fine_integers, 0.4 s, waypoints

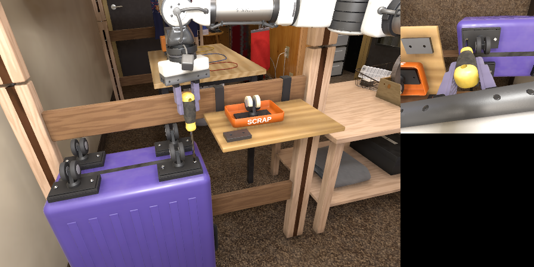R 809 -189 846, -1 0 -100, 73 68 -1, 32. Base. Camera 568 364 1101, 32 -82 -48, -94 -32 -7
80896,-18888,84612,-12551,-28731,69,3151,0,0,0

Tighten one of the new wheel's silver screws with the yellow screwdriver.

80405,-19000,84408,-24419,-19744,146,2386,-1,-4,0
